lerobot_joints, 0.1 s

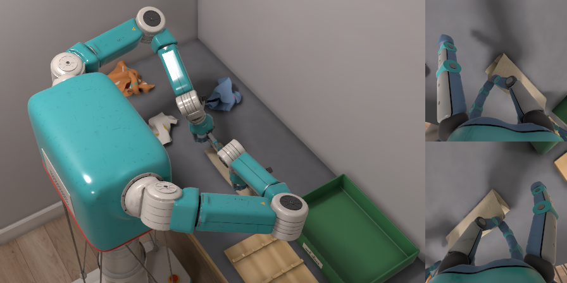R joints 70 49 -82 123 -128 78 92, 415 -158 79, 34 2 -94, -94 0 -34, 0, tips 0 2 120, 75 0 122, 0 14 121, -76 0 122. L joints 91 34 -101 114 -119 67 108, 419 79 81, 34 -2 -94, 94 0 34, 0, tips 0 -2 121, 85 0 117, 0 -14 121, -75 0 122. Torso joints 431. Base. Camera -270 -937 1484, 37 53 -76, 83 -55 2
{"right_j1.pos": 69.5, "right_j2.pos": 49.4, "right_j3.pos": -82.5, "right_j4.pos": 122.6, "right_j5.pos": -128.1, "right_j6.pos": 78.1, "right_j7.pos": 92.5, "right_grip.pos": 0, "right_thumb_x.pos": 0.0, "right_thumb_y.pos": 2.1, "right_thumb_z.pos": 120.3, "right_index_x.pos": 75.5, "right_index_y.pos": 0.0, "right_index_z.pos": 121.6, "right_middle_x.pos": 0.0, "right_middle_y.pos": 14.2, "right_middle_z.pos": 120.5, "right_ring_x.pos": -75.7, "right_ring_y.pos": 0.0, "right_ring_z.pos": 121.9, "left_j1.pos": 90.8, "left_j2.pos": 34.4, "left_j3.pos": -100.9, "left_j4.pos": 113.8, "left_j5.pos": -119.4, "left_j6.pos": 66.8, "left_j7.pos": 107.8, "left_grip.pos": 0, "left_thumb_x.pos": 0.0, "left_thumb_y.pos": -2.0, "left_thumb_z.pos": 121.0, "left_index_x.pos": 85.2, "left_index_y.pos": 0.0, "left_index_z.pos": 117.4, "left_middle_x.pos": 0.0, "left_middle_y.pos": -14.5, "left_middle_z.pos": 121.0, "left_ring_x.pos": -75.4, "left_ring_y.pos": 0.0, "left_ring_z.pos": 121.9, "t1.pos": 430.6, "forward.pos": 0.0, "left.pos": 0.0, "turn_left.pos": 0.0}

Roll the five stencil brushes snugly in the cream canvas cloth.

{"right_j1.pos": 69.8, "right_j2.pos": 49.8, "right_j3.pos": -82.2, "right_j4.pos": 123.6, "right_j5.pos": -127.8, "right_j6.pos": 78.7, "right_j7.pos": 92.9, "right_grip.pos": 0, "right_thumb_x.pos": 0.0, "right_thumb_y.pos": 14.0, "right_thumb_z.pos": 111.5, "right_index_x.pos": 75.2, "right_index_y.pos": 0.0, "right_index_z.pos": 121.3, "right_middle_x.pos": 0.0, "right_middle_y.pos": -4.1, "right_middle_z.pos": 110.3, "right_ring_x.pos": -76.3, "right_ring_y.pos": 0.0, "right_ring_z.pos": 121.3, "left_j1.pos": 91.2, "left_j2.pos": 34.7, "left_j3.pos": -100.6, "left_j4.pos": 114.8, "left_j5.pos": -119.2, "left_j6.pos": 67.3, "left_j7.pos": 108.3, "left_grip.pos": 0, "left_thumb_x.pos": 0.0, "left_thumb_y.pos": -15.2, "left_thumb_z.pos": 111.3, "left_index_x.pos": 85.0, "left_index_y.pos": 0.0, "left_index_z.pos": 117.8, "left_middle_x.pos": 0.0, "left_middle_y.pos": 5.7, "left_middle_z.pos": 108.9, "left_ring_x.pos": -75.7, "left_ring_y.pos": 0.0, "left_ring_z.pos": 121.5, "t1.pos": 430.6, "forward.pos": 0.2, "left.pos": 0.0, "turn_left.pos": 0.0}
